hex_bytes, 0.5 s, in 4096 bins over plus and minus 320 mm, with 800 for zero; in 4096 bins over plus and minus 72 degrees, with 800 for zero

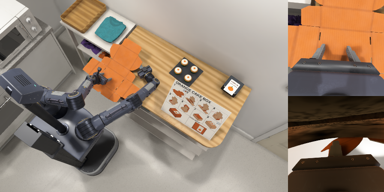R -53 1610 938, -56 7 82, -83 0 -56, 0. L -304 1651 845, 39 74 55, 81 0 -59, 68. Base. Camera 1671, 0 93 38, 100 0 0

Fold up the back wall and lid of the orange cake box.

75E8477DC7407987F8FFF7FA801808800800800619800800800
